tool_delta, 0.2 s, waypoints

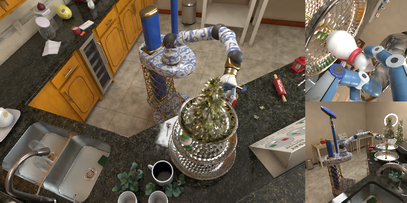R 231 780 515, -39 34 -86, -18 -94 -29, 36, tips 0 28 102, 23 11 151, -23 11 150. Base. Camera 1110, -9 81 58, 99 12 0

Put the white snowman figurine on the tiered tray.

R495489524501501500485t500500499i495500499m505500499 B500500500
